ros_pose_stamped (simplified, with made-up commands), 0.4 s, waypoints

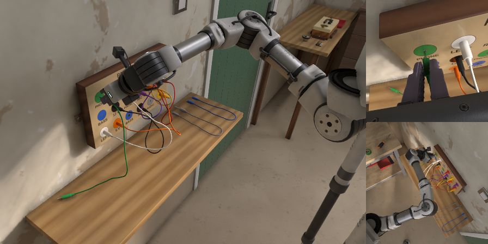R 861 127 1127, 72 -18 -67, -23 -97 0, 10. Base. Camera 417 737 1608, 26 -75 -61, -93 -36 5
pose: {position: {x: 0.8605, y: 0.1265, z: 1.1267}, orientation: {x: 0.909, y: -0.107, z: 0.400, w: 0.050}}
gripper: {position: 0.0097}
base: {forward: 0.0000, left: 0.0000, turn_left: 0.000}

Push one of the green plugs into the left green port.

pose: {position: {x: 0.8712, y: 0.1236, z: 1.1264}, orientation: {x: 0.909, y: -0.107, z: 0.400, w: 0.049}}
gripper: {position: 0.0000}
base: {forward: 0.0001, left: 0.0000, turn_left: 0.000}
